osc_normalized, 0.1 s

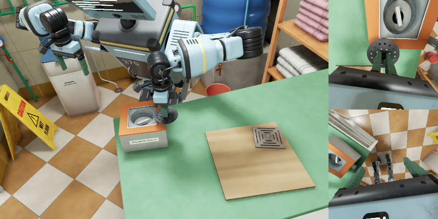R 420 -101 266, 0 0 -100, 0 -100 0, 110. L 415 299 152, 1 1 -100, -94 -33 -1, 12. Base. Camera 986 644 784, -63 -38 -68, -44 89 -10

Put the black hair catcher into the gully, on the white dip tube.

[0.000, 0.000, 0.000, 0.000, 0.000, 0.000, -1.00, 0.015, -0.141, -0.002, 0.000, 0.000, 0.000, 1.00, 0.000, 0.000, 0.000]
